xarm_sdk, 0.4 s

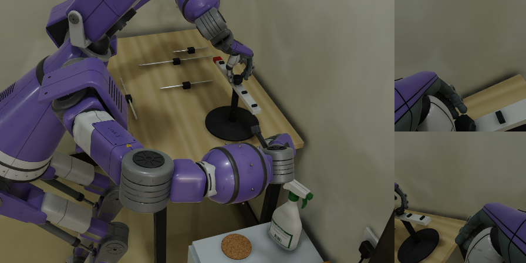R 531 -206 193, -34 66 -67, 89 46 0, 39, tips 15 20 125, 21 74 126, 4 74 125, -12 75 122. L 535 122 187, 0 -1 -100, -91 -42 0, 35, tips 15 -22 125, 23 -71 126, 6 -71 125, -10 -40 66. Base. Camera 227 -1075 997, 12 75 -65, 99 -12 5
right.set_servo_cartesian([531.3, -205.7, 192.6, 179.9, -47.9, 117.7])
right.set_gripper_position(349)
right.move_thumb(14.8, 19.7, 124.6)
right.move_index(21.2, 74.3, 125.7)
right.move_middle(4.1, 74.0, 125.1)
right.move_ring(-12.4, 74.8, 121.8)
left.set_servo_cartesian([534.9, 121.9, 187.4, -180.0, -0.5, -65.2])
left.set_gripper_position(306)
left.move_thumb(15.3, -21.9, 124.5)
left.move_index(23.5, -71.5, 125.8)
left.move_middle(5.9, -71.5, 125.3)
left.move_ring(-9.8, -40.4, 66.2)
base.move(0.0, 0.0, 0.0)

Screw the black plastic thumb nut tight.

right.set_servo_cartesian([531.4, -205.7, 192.6, 179.9, -47.9, 117.7])
right.set_gripper_position(350)
right.move_thumb(14.9, 19.6, 125.0)
right.move_index(20.6, 73.8, 125.8)
right.move_middle(4.1, 74.2, 125.1)
right.move_ring(-12.4, 74.5, 121.7)
left.set_servo_cartesian([534.3, 121.3, 186.6, -180.0, 0.2, -13.9])
left.set_gripper_position(309)
left.move_thumb(15.5, -22.0, 124.5)
left.move_index(23.5, -71.4, 125.8)
left.move_middle(5.8, -71.4, 125.3)
left.move_ring(-9.8, -40.4, 66.3)
base.move(0.0, -0.2, 0.0)
